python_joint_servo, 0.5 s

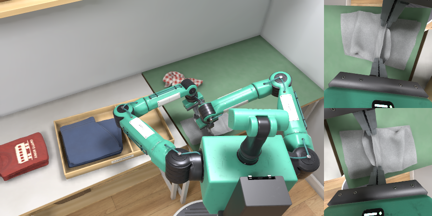R joints 98 5 -106 111 -101 87 -98, 456 48 858, 28 -17 -95, 39 -88 27, 2. L joints 76 38 -81 104 90 -77 -94, 557 91 857, -5 -32 -94, -39 88 -28, 2. Torso joints 555. Base. Camera -506 367 2166, 64 -4 -76, -4 -100 3
right.servo_j([1.719, 0.082, -1.857, 1.944, -1.759, 1.510, -1.711])
right.gripper.move(0.002)
left.servo_j([1.333, 0.669, -1.415, 1.817, 1.579, -1.346, -1.637])
left.gripper.move(0.002)
torso.move(0.555)
base.move(0.000, 0.000, 0.000)

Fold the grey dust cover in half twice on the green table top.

right.servo_j([1.652, -0.132, -1.920, 1.806, -1.785, 1.560, -1.636])
left.servo_j([1.218, 0.851, -1.417, 1.919, 1.541, -1.192, -1.751])
torso.move(0.558)
